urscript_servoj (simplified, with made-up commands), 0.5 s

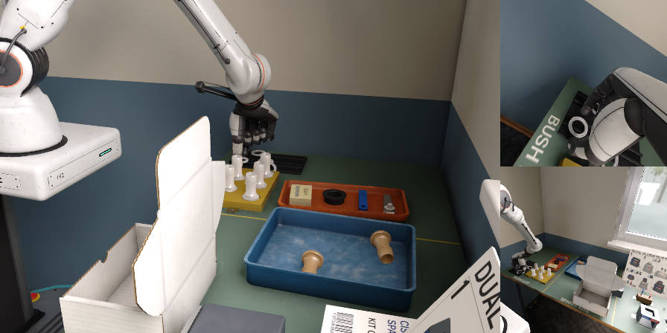R joints -25 32 112 46 54 -130, 444 347 30, -12 3 -99, -9 99 4, 31, tips 21 30 177, 21 103 178, 9 62 106, -14 57 94, -30 56 84. Torso joints 449. Base. Camera 866 -813 478, -30 88 -36, 95 33 0
servoj([-0.4344, 0.5546, 1.9513, 0.7999, 0.9447, -2.2658])
rq_move(197)
set_thumb([0.021, 0.030, 0.177])
set_index([0.021, 0.103, 0.178])
set_middle([0.009, 0.062, 0.106])
set_ring([-0.014, 0.057, 0.094])
set_little([-0.030, 0.056, 0.084])
set_torso([0.449])
set_base([0.000, 0.000, 0.0000])

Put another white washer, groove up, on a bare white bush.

servoj([-0.4332, 0.5654, 1.9517, 0.8156, 0.9374, -2.2831])
rq_move(215)
set_thumb([0.021, 0.037, 0.177])
set_index([0.021, 0.097, 0.178])
set_ring([-0.014, 0.058, 0.094])
set_little([-0.030, 0.055, 0.084])
set_base([0.000, 0.000, -0.0001])
